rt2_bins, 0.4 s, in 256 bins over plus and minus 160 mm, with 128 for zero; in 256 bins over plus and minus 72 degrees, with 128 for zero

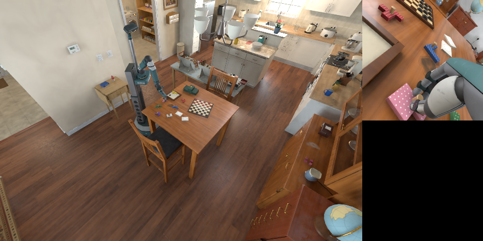R 428 -301 31, 0 0 -100, 76 -65 0, 7, tips 16 36 125, 24 58 126, 6 58 125. Base. Camera 741 -1996 1535, -3 65 -76, 100 5 1

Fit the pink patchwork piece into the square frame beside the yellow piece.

0 129 128 132 128 128 128 255 128 132 126 128 127 127 128 127 127 128 128 128
